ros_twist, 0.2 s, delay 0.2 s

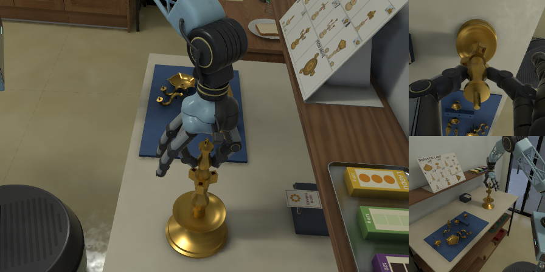R 580 -537 260, 0 0 -100, -97 25 0, 24, tips 0 -25 175, 30 95 176, 0 23 177, -30 94 176. Camera 301 -1159 906, 31 70 -65, 94 -34 8

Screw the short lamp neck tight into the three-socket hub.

twist: {linear: {x: 0.002, y: -0.001, z: -0.001}, angular: {x: 0.00, y: -0.03, z: -0.85}}
gripper: {position: 0.010}
thumb: {thumb_x: 0.000, thumb_y: 0.000, thumb_z: 0.000}
index: {index_x: 0.000, index_y: 0.000, index_z: 0.000}
middle: {middle_x: 0.000, middle_y: 0.000, middle_z: 0.000}
ring: {ring_x: 0.000, ring_y: 0.000, ring_z: 0.000}
